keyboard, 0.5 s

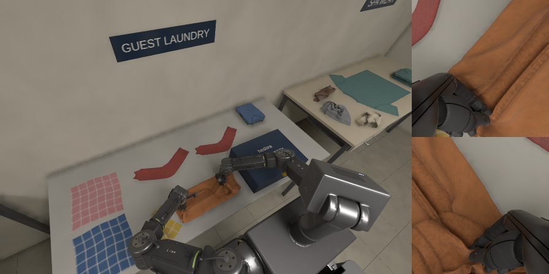R 155 1075 513, 35 86 -37, -60 51 62, 0, tips 14 39 104, 19 46 107, 3 39 106, -11 38 102, -23 40 92. L -70 1081 364, 21 86 -46, 35 -51 -79, 0, tips 12 -39 104, 18 -44 106, 3 -42 105, -11 -38 102, -23 -40 91. Base. Camera 1116, 4 77 64, 100 -5 0

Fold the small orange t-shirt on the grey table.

R> f5 w1 k1 l1 L> f3 k1
